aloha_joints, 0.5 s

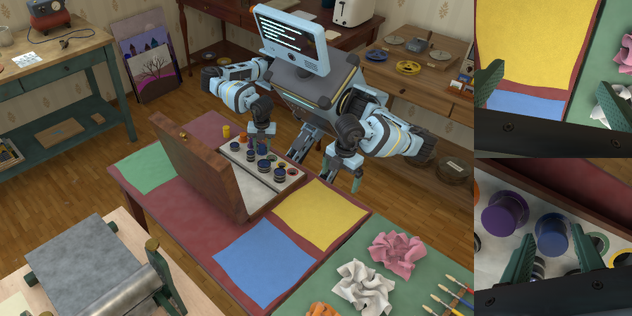R joints 136 13 -88 106 101 -91 55, 425 11 60, 0 0 -100, -62 78 0, 43. L joints 153 66 -88 95 104 -115 30, 481 419 202, 1 0 -100, 5 100 0, 110. Torso joints 261. Base. Camera 1316 864 1126, -49 -56 -67, -72 69 -4
[2.672, 1.151, -1.538, 1.660, 1.823, -2.005, 0.517, 1.00, 2.382, 0.226, -1.544, 1.855, 1.759, -1.584, 0.964, 0.39, 0.261, 0.000, 0.000, 0.000]

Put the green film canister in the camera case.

[2.672, 1.150, -1.538, 1.659, 1.823, -2.005, 0.517, 1.00, 2.432, 0.362, -1.467, 1.851, 1.829, -1.683, 0.878, 0.48, 0.261, 0.000, 0.000, 0.000]
